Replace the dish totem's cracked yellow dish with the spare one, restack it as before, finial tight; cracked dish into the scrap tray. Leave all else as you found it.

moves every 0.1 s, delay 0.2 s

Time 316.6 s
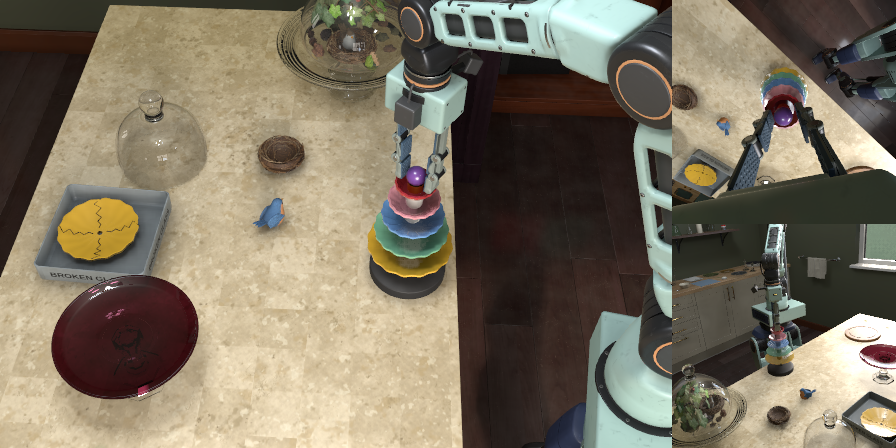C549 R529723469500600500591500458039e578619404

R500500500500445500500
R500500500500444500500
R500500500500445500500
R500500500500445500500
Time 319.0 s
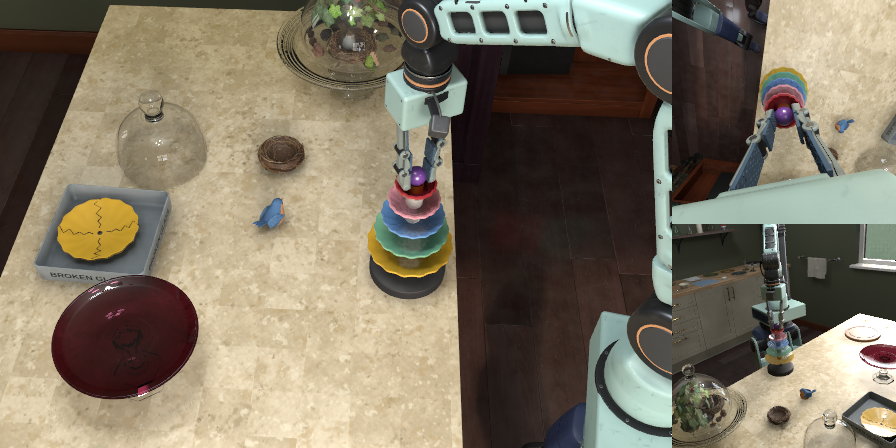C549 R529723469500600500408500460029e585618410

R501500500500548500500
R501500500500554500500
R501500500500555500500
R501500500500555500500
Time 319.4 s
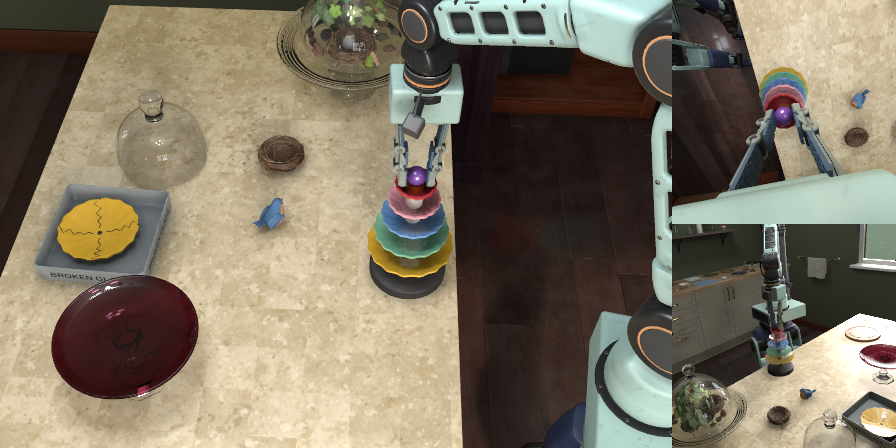C549 R528723469500600500402500519029e584618410

R501500500500556500500
R501500500500556500500
R501500500500556500500
R501500500500556500500
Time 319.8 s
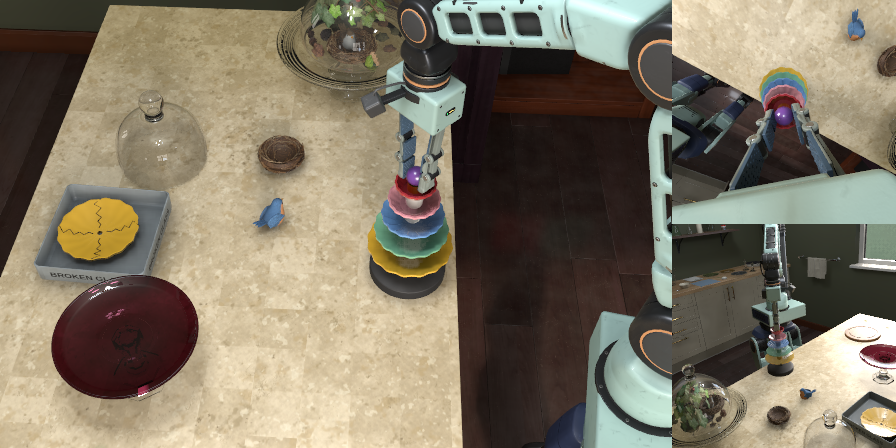C549 R528723469500600500458500591029e583619409

R501500500500555500500
R501500500500555500500
R501500500500556500500
R501500500500556500500
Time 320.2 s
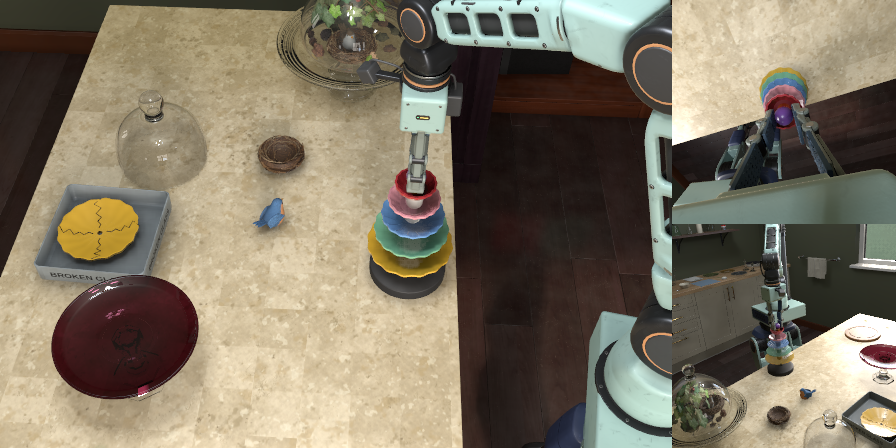C549 R528723469500600500529500596029e581619408

R501500500500555500500
R501500500500555500500
R501500500500556500500e494501494
R501500500500555500500
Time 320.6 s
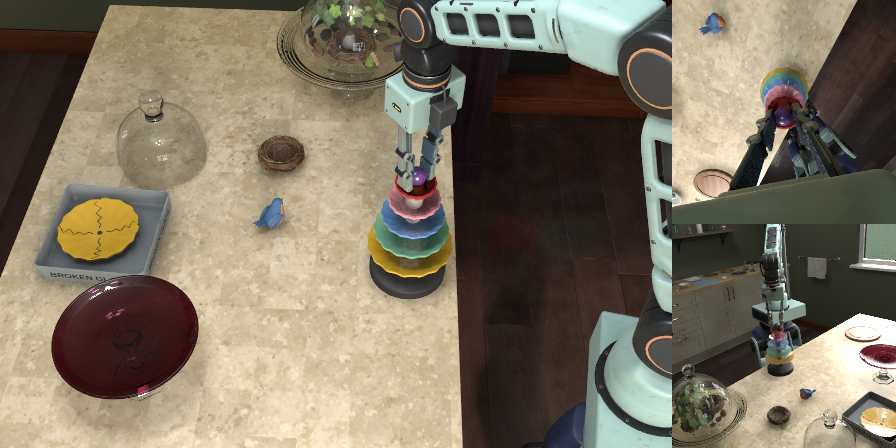C549 R528723469500600500591500542029e580619406

R501500500500555500500
R501500500500555500500
R501500500500556500500
R501500500500556500500
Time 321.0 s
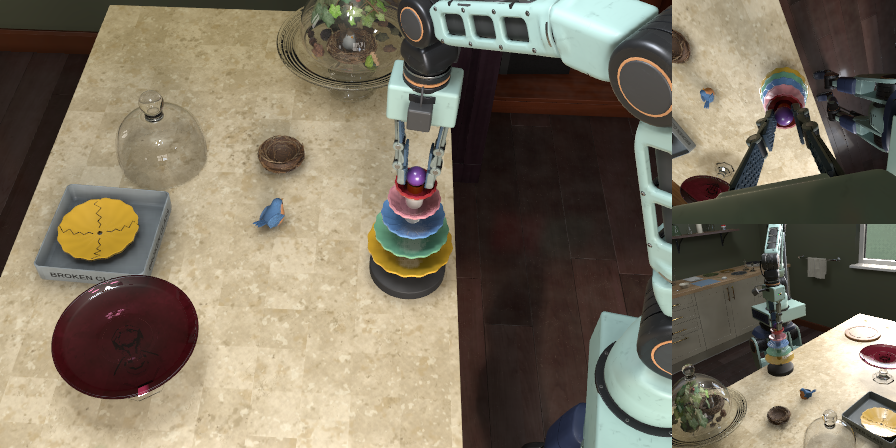C549 R528723469500600500592500461029e577619404

R501500500500556500500
R501500500500556500500
R501500500500550500500
R501500500500535500500
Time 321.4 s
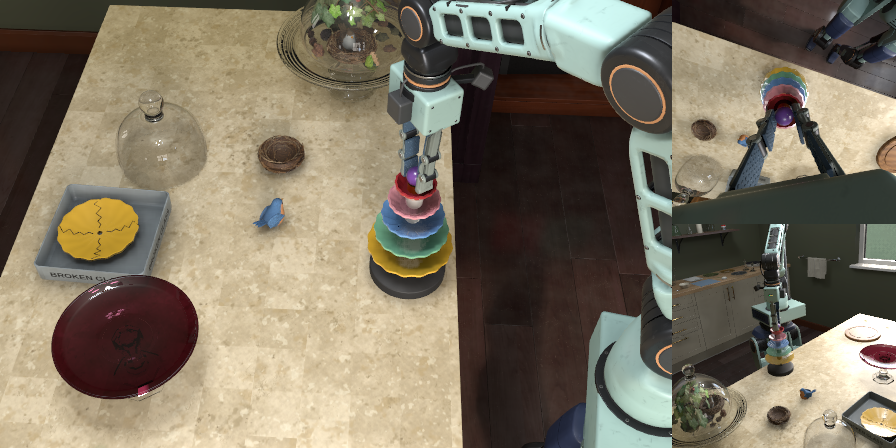C549 R529723469500600500532500405029e575620403

R501500500500523500500
R501500500500520500500
R501500500500519500500
R500500500500492500500
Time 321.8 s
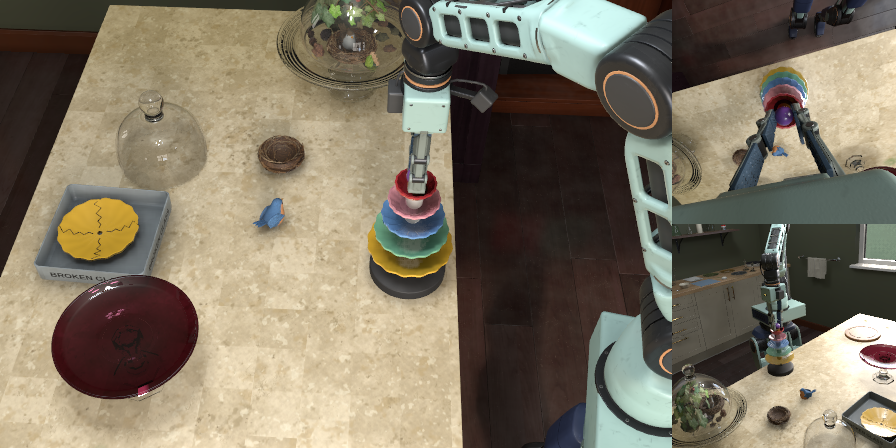C549 R529723469500600500490500401029e574620401

hold
hold
hold
hold
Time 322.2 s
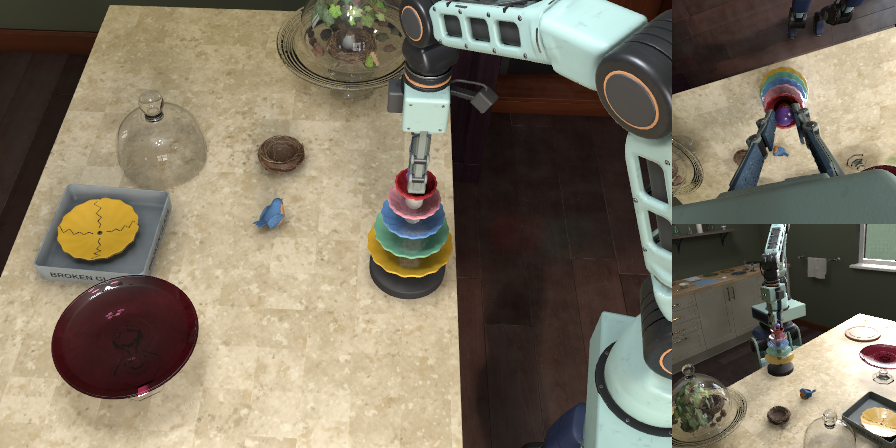C549 R529723469500600500496500400029e574620402

R500500500500499500531
hold
hold
hold
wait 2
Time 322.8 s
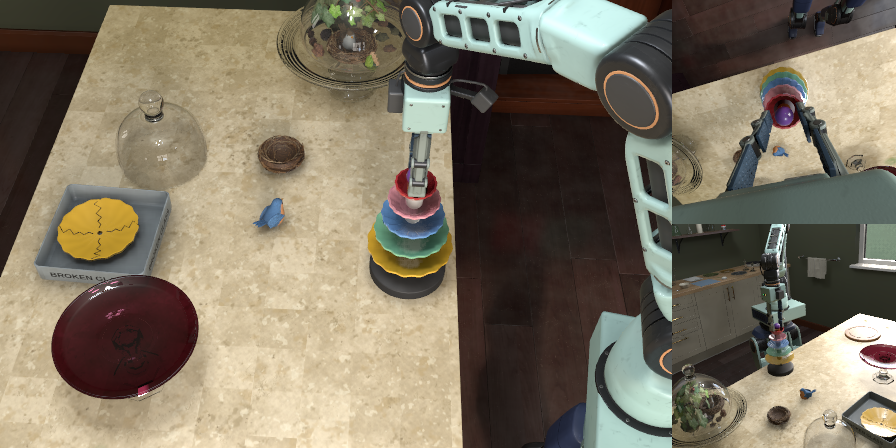C549 R529723469500600500496500400057e574620402

R500496500
R500488500
R501478499
R502469498
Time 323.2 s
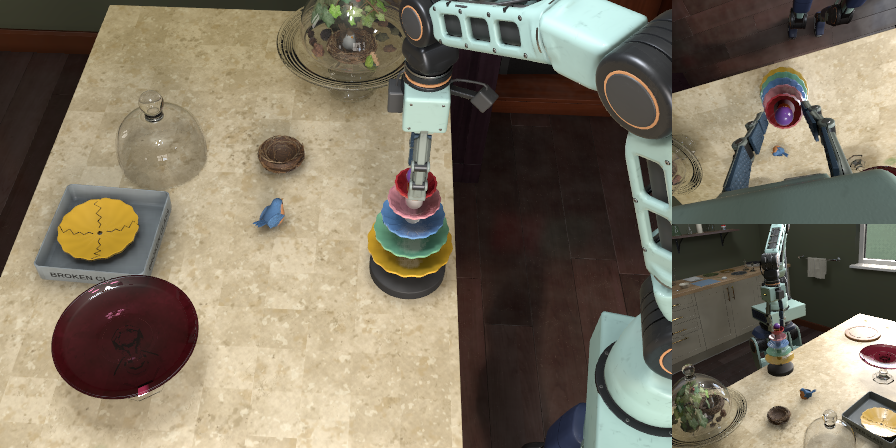C549 R529722469500600500497500400060e575620401

R507469492
R514474484
R521481475
R527486468
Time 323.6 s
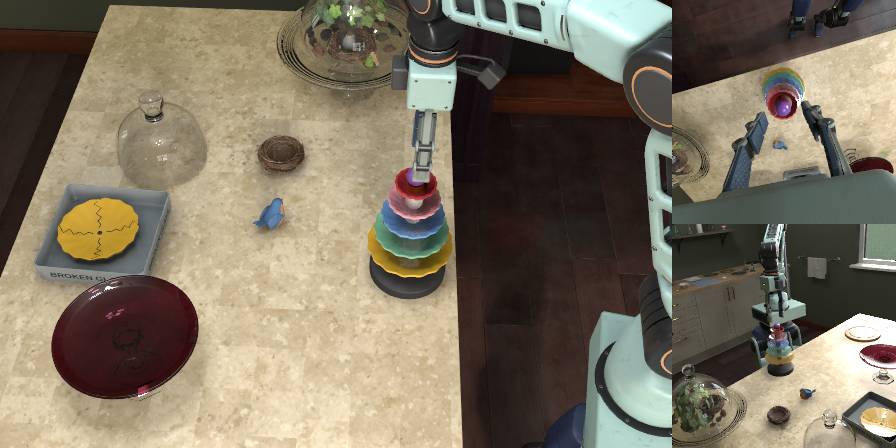C549 R531709466499600500497500400060e585616399

R527490468
R524492473
R518494480
R512496486
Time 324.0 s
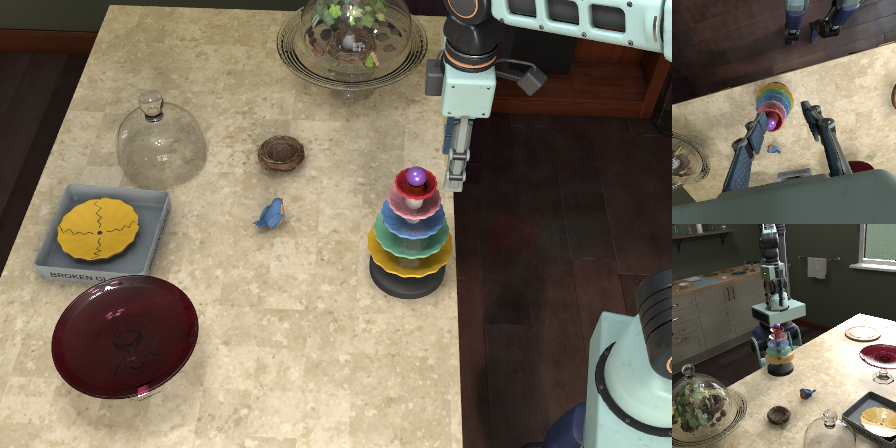C549 R542703454499600501497501400060e609614396

R507498492
hold
hold
R499500500
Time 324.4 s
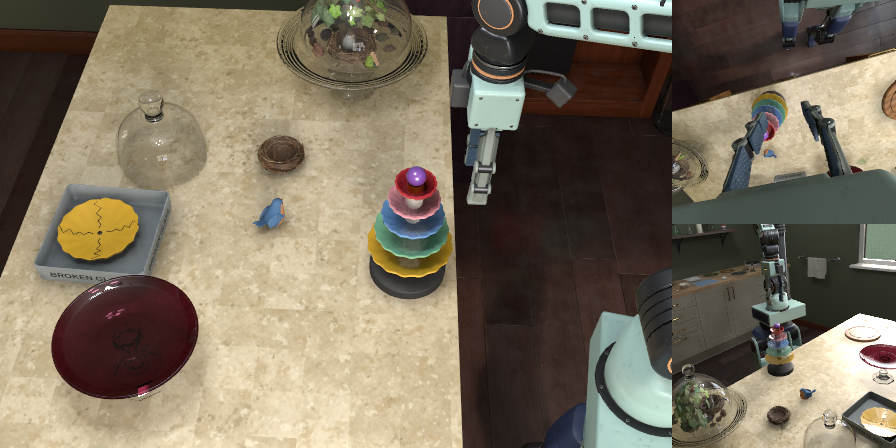C549 R547702448499600500497500400060e616615396

hold
hold
hold
hold
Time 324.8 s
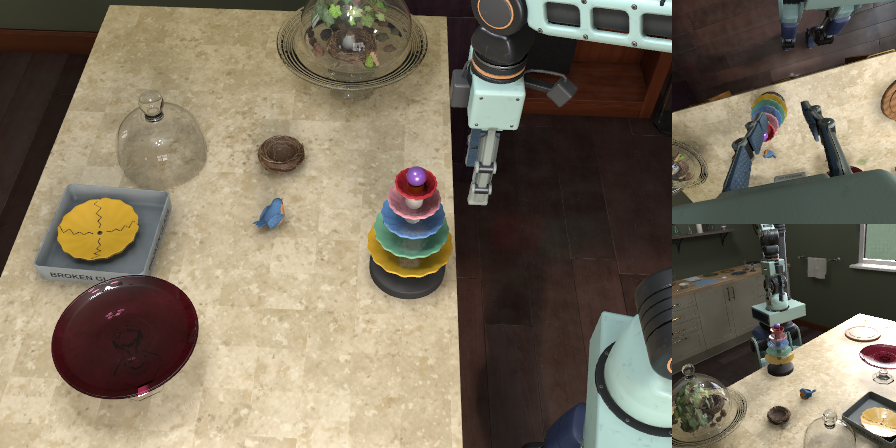C549 R547702448500600500497500400060e615615396

hold
hold
hold
hold
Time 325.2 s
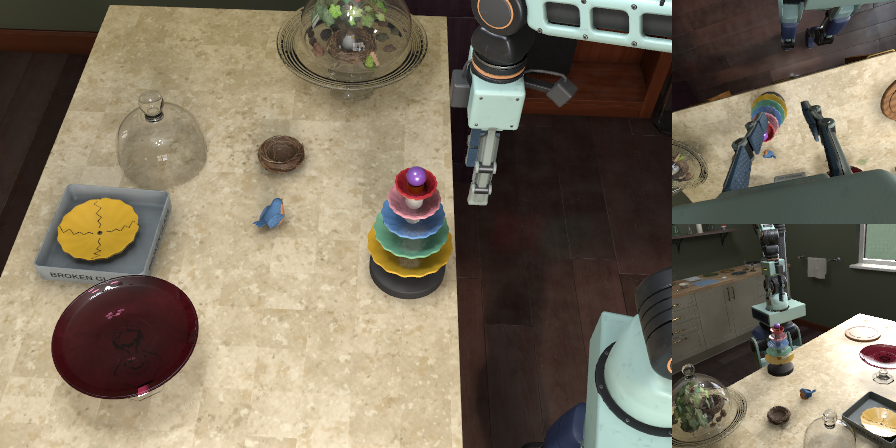C549 R547702448500600500497500400060e615615396

hold
hold
hold
hold
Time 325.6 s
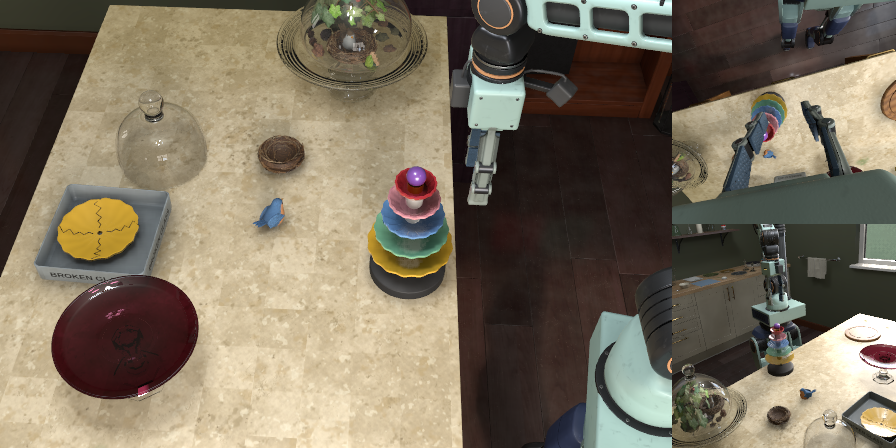C549 R547702448500600500497500400060e615615396

done
